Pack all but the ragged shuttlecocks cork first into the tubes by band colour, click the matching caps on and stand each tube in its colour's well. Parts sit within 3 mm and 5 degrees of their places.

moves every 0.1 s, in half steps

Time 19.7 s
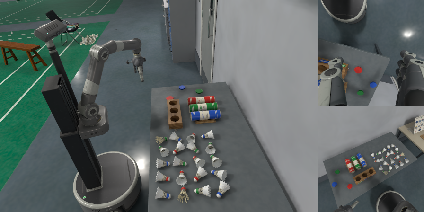C537 R440722668500600500476500597152t500408676i530590678m500590678r470590678e389633586

hold
R500496500
R500486500e500486500
R500472500e500470500
R499460498e500460500
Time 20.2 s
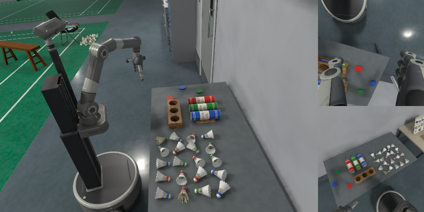C537 R440718668500600500476500597152t500408676i530590678m500590678r470590678e389630586

R499452498e499458498
R500450500e499458498
R500452500e500460500
R500462500e500460500
R500460500e500460500
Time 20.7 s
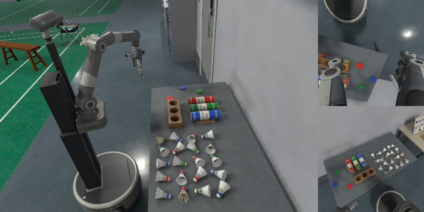C537 R440705668500600500476500597152t500408676i530590678m500590678r470590678e389619585

R500462500e501460502
R500460500e500460500
R500460500e500460500
R502460499e500460500
R499460498e500460500
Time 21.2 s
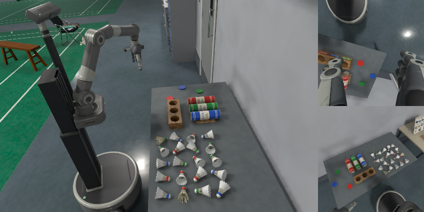C537 R440694668500600500476500597152t500408676i530590678m500590678r470590678e389607585

R499462498e500460500
R500464500e500460500
R500472500e503460501
R500484500e503474501
hold
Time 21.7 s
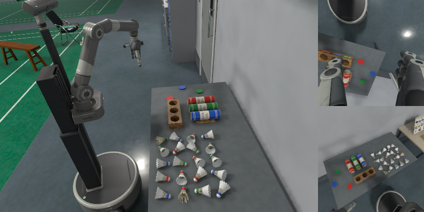C537 R440687668500600500476500597152t500408676i530590678m500590678r470590678e389597586

hold
hold
hold
hold
B500500497
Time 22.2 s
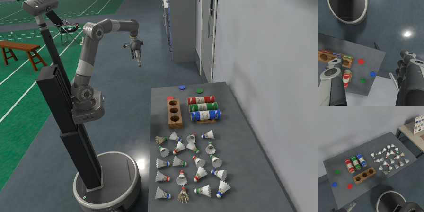C537 R440687668500600500476500597152t500408676i530590678m500590678r470590678e389597586

B500500488
B500500475
R503500497 B500500462
B500500450
B500500441
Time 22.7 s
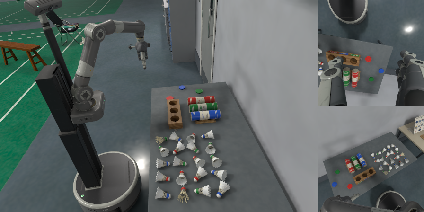C537 R455687654500600500489500599152t500408676i530590678m500590678r470590678e393597580

R501498497 B500500434
B500500429
R501500497 B500500426
B500500426
B500500428
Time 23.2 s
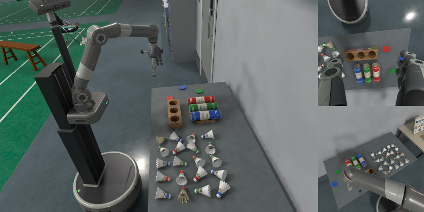C537 R481687618500600500517500599152t500408676i530590678m500590678r470590678e401597564

B500500433
B500500440
B500500449
R499498503 B500500460
B500500472
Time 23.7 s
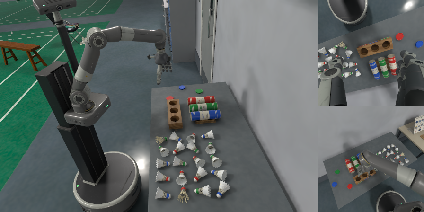C537 R492686589500600500536500593152t500408676i530590678m500590678r470590678e403597551

B500500485
R499500504 B503500498
B513500510
B527500520
B540501529
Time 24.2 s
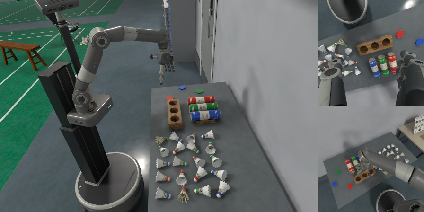C537 R498686590500600500534500594152t500408676i530590678m500590678r470590678e408597549

R504502499 B550502537
B556502541
B559502541
B558502541
B553502538
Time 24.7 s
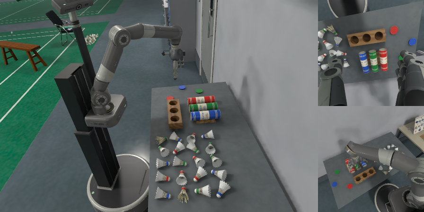C537 R519687605500600500519500598152t500408676i530590678m500590678r470590678e436597550

B544502531
B532501522
B519501512
R497498497
hold
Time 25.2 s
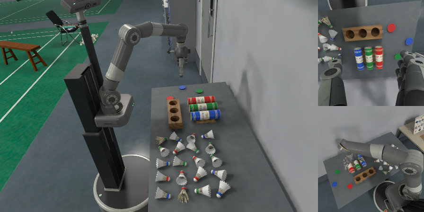C537 R527687611500600500513500599152t500408676i530590678m500590678r470590678e450598552

hold
hold
hold
hold
R508518497t500502500i500498500m500498500r500498500 B500500500
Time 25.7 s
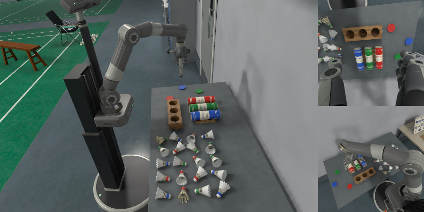C537 R527687611500600500513500599152t500408676i530590678m500590678r470590678e450597552

R520536495500498500500t500511500i500489500m500489500r500489500
R525548493t500512500i500488500m500488500r500488500
R527548493500496500500t500510499i500489499m500489499r500489499
R527550493t500508499i500490499m500490499r500490499
R529554492t500507500i500489500m500489500r500489500
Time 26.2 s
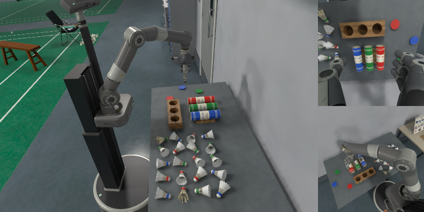C537 R534700609500600500511500599127t500422676i530573678m500573678r470573678e457602554

R531558491502496499500t500506500i500488500m500488500r500488500
R531556491t500507500i500488500m500488500r500488500
R531554491499496498500t500507499i500488500m500488500r500488500
R529556492t500508499i500488500m500488500r500488500
R530556494502496499500t500509499i500495500m500495500r500495500
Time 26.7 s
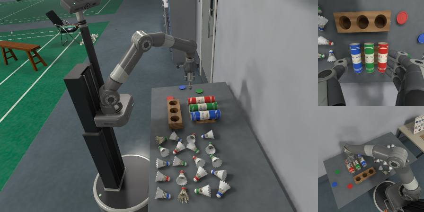C537 R542716607500600499507501600099t500432676i530555678m500555678r470555678e466609555

R531556491t500510500i500495500m500495500r500495500
R531556491499498498500t500511500i500497500m500497500r500497500
R529556492499496498500t500511500
R527556493t500505500i500496500m500496500r500496500
R528556490502498499500t500501500i500499500m500499500r500499500
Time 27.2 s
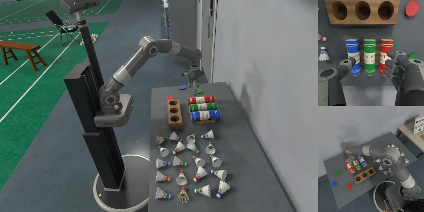C537 R551732605499600500504500600083t500444676i530551678m500551678r470551678e475619557

R528558490502496499500t500503500i500498500m500498500r500498500
R527558493t500512500i500495500m500495500r500495500
R523558494499496498500t500502500i500499500m500499500r500499500
R520558495i500502500m500502500r500502500
R516556497t500497500i500503500m500503500r500503500
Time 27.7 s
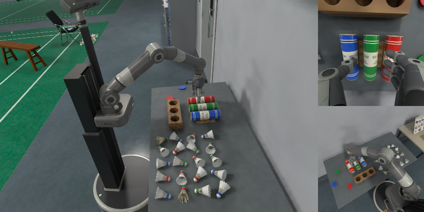C537 R557748603499600500501500600078t500448676i530549678m500549678r470549678e483630558

R511550496501498497500
R508542497502496499500
R502534499
R502524499
R500512500499500498500
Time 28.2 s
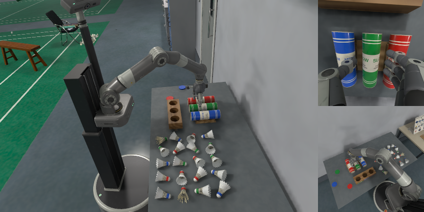C537 R559758603500600500500500600080t500448676i530550678m500550678r470550678e487637559

hold
R500500500
hold
R499500498
R499502498
R500522500
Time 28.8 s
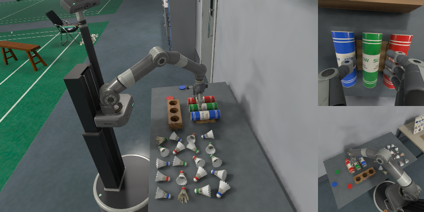C537 R559759603500600500500500600080t500448676i530550678m500550678r470550678e487637559

R500544500
R498556501
R498554501
R498544501
R500532500
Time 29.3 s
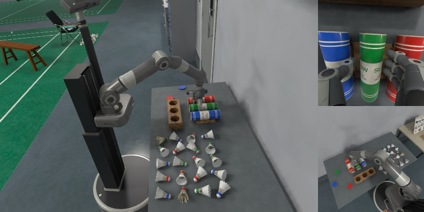C537 R559772603500600500500500600080t500448676i530550678m500550678r470550678e491645560

R500516500
hold
R499508503t500498500
Rt500497500i500502500m500502500
Rt500504500i500496500m500496500r500496500
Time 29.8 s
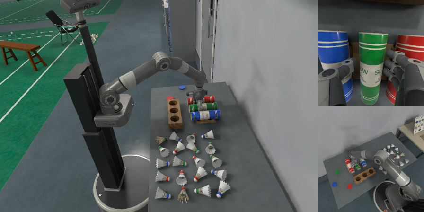C537 R559773603501600501500499600077t500449676i530549678m500549678r470549678e491646560

Rt500505500i500490500m500490500r500489500
Ri500495500m500490500r500490500
R498502501t500505500i500499500m500499500r500499500
R497502497498500501500t500501500i500499500m500499500r500499500
Rt500505500i500497500m500497500r500497500
